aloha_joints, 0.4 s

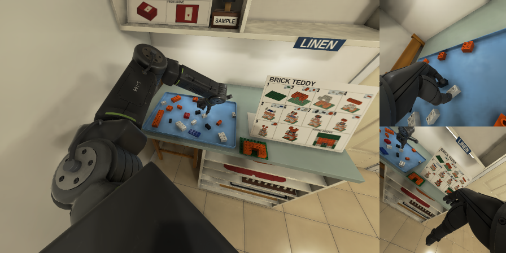R joints 5 98 29 142 101 -72 35, 351 -241 296, 0 0 -100, 92 39 0, 81, tips 13 -10 103, 18 89 104, 3 90 105, -11 90 102, -24 88 86. L joints 104 44 -131 88 67 -76 122, 571 362 55, 0 0 -100, -34 -94 0, 15, tips 12 -20 105, 13 -59 105, 5 -37 62, -8 -34 56, -18 -33 50. Torso joints 633. Base. Head 43 49. Camera 110 53 541, 48 45 -75, 68 -73 0
[1.823, 0.765, -2.291, 1.542, 1.161, -1.322, 2.127, 0.19, 0.012, -0.020, 0.105, 0.013, -0.059, 0.105, 0.005, -0.037, 0.062, -0.008, -0.034, 0.056, -0.018, -0.033, 0.050, 0.079, 1.714, 0.500, 2.474, 1.757, -1.257, 0.615, 1.00, 0.013, -0.010, 0.103, 0.018, 0.089, 0.104, 0.003, 0.090, 0.105, -0.011, 0.090, 0.102, -0.024, 0.088, 0.086, 0.633, 0.000, 0.000, 0.000, 0.749, 0.849]

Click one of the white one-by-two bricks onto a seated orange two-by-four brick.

[1.747, 0.744, -2.289, 1.504, 1.125, -1.280, 2.162, 0.19, 0.012, -0.020, 0.105, 0.013, -0.059, 0.105, 0.005, -0.037, 0.062, -0.008, -0.034, 0.056, -0.018, -0.033, 0.050, 0.080, 1.712, 0.500, 2.474, 1.757, -1.259, 0.615, 1.00, 0.013, -0.010, 0.103, 0.018, 0.089, 0.104, 0.003, 0.090, 0.105, -0.011, 0.090, 0.102, -0.024, 0.088, 0.086, 0.633, 0.000, 0.000, 0.000, 0.747, 0.849]
